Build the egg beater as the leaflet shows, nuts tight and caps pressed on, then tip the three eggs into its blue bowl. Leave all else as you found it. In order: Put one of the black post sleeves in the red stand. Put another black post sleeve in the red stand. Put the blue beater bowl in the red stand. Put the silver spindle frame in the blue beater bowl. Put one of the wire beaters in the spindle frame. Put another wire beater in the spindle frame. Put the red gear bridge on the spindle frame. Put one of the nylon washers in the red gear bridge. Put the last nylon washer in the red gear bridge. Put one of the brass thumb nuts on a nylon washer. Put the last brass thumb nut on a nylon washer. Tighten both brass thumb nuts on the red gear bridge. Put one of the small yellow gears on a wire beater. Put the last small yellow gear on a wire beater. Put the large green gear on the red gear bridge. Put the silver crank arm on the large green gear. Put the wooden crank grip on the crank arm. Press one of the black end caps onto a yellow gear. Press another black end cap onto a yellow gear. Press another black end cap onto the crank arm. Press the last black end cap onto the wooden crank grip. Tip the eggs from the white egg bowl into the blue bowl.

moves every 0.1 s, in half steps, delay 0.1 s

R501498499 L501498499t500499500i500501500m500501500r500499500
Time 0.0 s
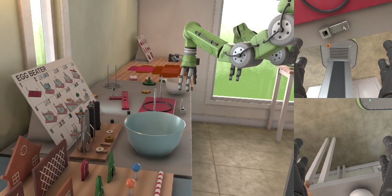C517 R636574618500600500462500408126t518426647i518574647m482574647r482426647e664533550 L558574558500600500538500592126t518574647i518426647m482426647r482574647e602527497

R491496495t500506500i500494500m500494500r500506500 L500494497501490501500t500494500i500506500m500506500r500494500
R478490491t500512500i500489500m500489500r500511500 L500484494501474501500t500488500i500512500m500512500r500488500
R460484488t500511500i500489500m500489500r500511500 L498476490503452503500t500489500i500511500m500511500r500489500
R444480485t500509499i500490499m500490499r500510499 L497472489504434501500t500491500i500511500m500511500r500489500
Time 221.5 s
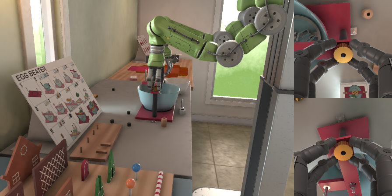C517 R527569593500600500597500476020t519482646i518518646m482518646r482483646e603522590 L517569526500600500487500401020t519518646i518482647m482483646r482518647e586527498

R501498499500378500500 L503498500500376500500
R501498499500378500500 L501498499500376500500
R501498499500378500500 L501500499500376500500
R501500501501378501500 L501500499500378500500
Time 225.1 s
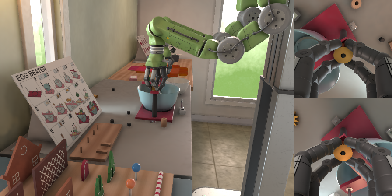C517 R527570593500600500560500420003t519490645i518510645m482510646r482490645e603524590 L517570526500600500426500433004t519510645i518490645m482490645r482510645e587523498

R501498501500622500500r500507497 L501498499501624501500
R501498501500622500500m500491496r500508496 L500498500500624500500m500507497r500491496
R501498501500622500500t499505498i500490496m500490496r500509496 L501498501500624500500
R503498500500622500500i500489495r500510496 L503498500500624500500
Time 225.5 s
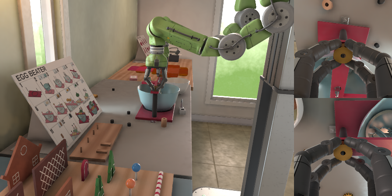C517 R527570593500600500476500403004t519490645i518510646m482510645r482490645e601528590 L517570526500600500401500516005t519510645i518490645m482490645r482510646e587520498

R503498500499620501500t499506498m500488495r500511496 L503498500501622501500i500511495m500509496r500490495
R501498501499620501500i500489495 L501498501501622501500
R503498500500622500500 L501496501500624500500
R503498500500622500500i500491496m500490496r500509496 L501496501500624500500t499495498i500512495m500510495r500489495
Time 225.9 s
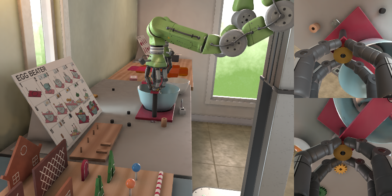C517 R527570593500600500411500455003t519490645i518510645m482510645r482490645e601531590 L517570526500600500449500586004t519510645i518490645m482490645r482510645e588516497

R501498501500622500500t499504498i500492497m500492497r500508497 L501498501500624500500m500511495r500488495
R503498500500622500500i500493497m500493497r500507497 L501496501501624501500
R503498500500622500500t499503499i500494498m500494498r500506498 L501496501501624501500
R503498500499614501500 L501496501500616500500
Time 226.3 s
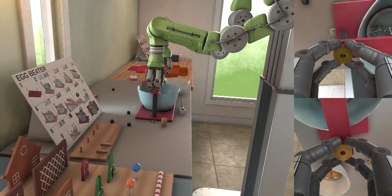C517 R527570593500600500408500540004t519490645i518510645m482510646r482490645e599534590 L517570526500600500535500594004t519510645i518490645m482490645r482510645e588513497

R501498501499572501500i500494498 L501496501500574500500
R501498501500528500500i500495498m500494498r500505498 L501496501500530500500
Rt499502499m500495498r500504498 Li500511495m500509496r500489495
Ri500497498m500497498
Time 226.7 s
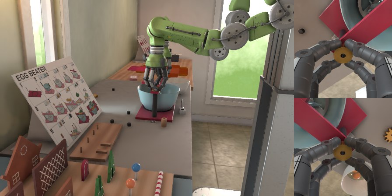C517 R527570593500600500443500582004t519490646i518510646m482510646r482489646e599535590 L517570526500600500579500561004t519510645i518490645m482490645r482510645e589510497

Rt499501500i500498499m500497499r500503499
Rm500498499 Lt499497499i500508497m500507497r500491497
R503498500500496500500t500501500i500499500m500499500r500501500 L501496501500496500500t500499500i500503499m500503499r500497499
R503498500500492500500t500500499i500500501m500500501r500499500 L501496501500492500500t500501500i500499500m500499500r500501500
R503500500500486500500t500499500i500501500m500501500 L501496501500486500500i500499500m500499500
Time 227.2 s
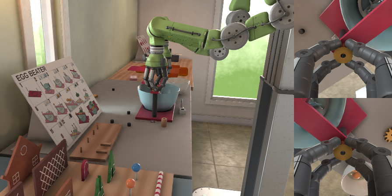C517 R527569593500600500441500581006t519489646i518511646m482511646r482489646e599535590 L517570526500600500579500562006t519511646i518489646m482490645r482511646e588510497

R503500500500478500500t500497500i500501500m500502500r500498500 L501496501500476500500t500502500i500498500m500498500r500502500
R501500501500460500500t500497500i500502499m500503499r500497500 L501496501500458500500t500502500i500498500m500498500
R501500501500440500500t500495500i500503499m500505500r500496500 L503498500500436500500t500503499i500497499m500497499r500503499
R501500499500414500500t500496500i500503499r500496500 L503498500500410500500r500503499
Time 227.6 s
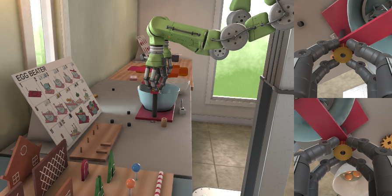C517 R527570593500600500425500566011t519486646i518513646m482513646r482486646e599534590 L517570526500600500563500578010t519513646i518487646m482486646r482513646e588511497

R503498500500392500500r500498500 L503500500500390500500t500501500i500498499
R503498500500382500500i500501500r500500499 L503500500500380500500i500499500
R503498500500380500500i500501501r500499500 L503500500500376500500
R501498499500378500500i500502501m500501500 L503498500499376501500r500499500
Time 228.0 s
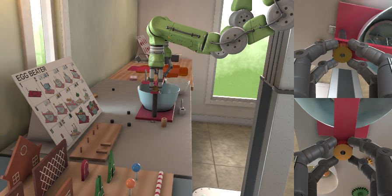C517 R527570593500600500400500495017t519483646i518516646m482517646r482484646e600533590 L517570526500600500490500599014t519514645i518485645m482485645r482516645e588514497

R501498499500378500500 L503498500500376500500m500501500
R503500500500378500500 L501500499500376500500i500501500
R503500500500378500500t499499500 L501500499500376500500
R501498501501378501500 L503500500500376500500
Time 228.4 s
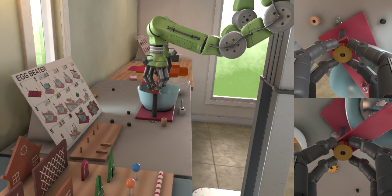C517 R527570593500600500440500420019t519483646i518517646m482517646r482483646e601530590 L517570526500600500416500554014t519514645i518485645m482485645r482515645e588519497

R500498500501380501500 L501498501500378500500r500501500
R501498499500380500500 L501498501500378500500
R503498500500380500500 L503498500500376500500
R503500500500378500500 L501498499500376500500
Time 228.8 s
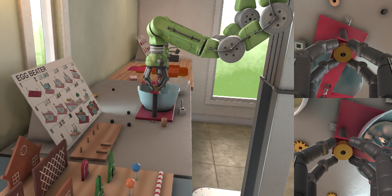C517 R527569593500600500522500402020t518482646i518517646m482517646r482483646e602527590 L517570526500600500405500470014t519514645i518485645m482485645r482515645e587522498

R503500500500378500500 L501500499500376500500
R501498499500378500500 L503500500500376500500
R503498500501378501500 L503498500500376500500
R503498500501380501500 L503498500501378499500t500501501i500499501m500499501r500501501
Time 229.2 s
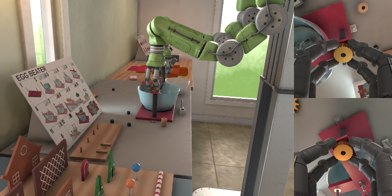C517 R527570593500600500589500455020t518482646i518517646m482517646r482483646e602524590 L517570526500600500464500407014t519514645i518485645m482485645r482516645e587526498

R503498500500380500500 L500500500501376499500
R501498499500378500500 L501500499500376500500t500501500
R501498499501378501500 L503498500500378500500t499501500i500499500m500499500
R503500500501378501500 L503498500500378500500t499502500i500499500m500499500r500501500
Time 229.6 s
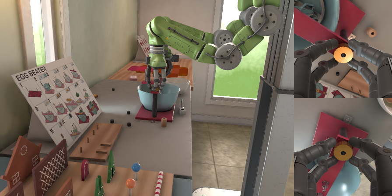C517 R527569593500600500592500539020t518482646i518518646m482517646r482483646e603520590 L517570526500600500550500413016t519515646i518484646m482484646r482517646e585529498

R503500500500380500500 L501498499500376500500i500498500m500498500
R503500500500380500500 L501500499500376500500m500498501
R501498499500378500500 L501500499500376500500
R503498500500378500500 L503500500500376500500
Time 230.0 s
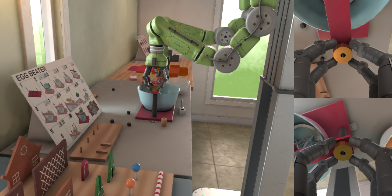C517 R527570593500600500530500595020t518482646i518518646m482517646r482483646e604517590 L517570526500600500599500484019t518517646i518482646m482482646r482517646e585532499

R501498501501384501500 L503498500500382500500
R503500500501422501500 L501498501500422500500
R501498499500468500500 L501498499500468500500
hold
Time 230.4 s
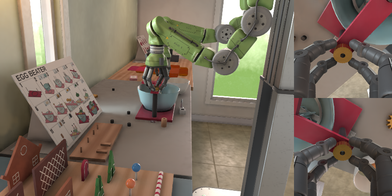C517 R527570593499600500464500593020t518482646i518518646m482517646r482483646e604514590 L517569526500600500587500549019t518517646i518482646m482482647r482518646e584534499

L503500500
hold
hold
R503500500500502500500t500501500i500498500m500499500r500501500 L501498499500504500500t500499501i500501501m500502500r500499501
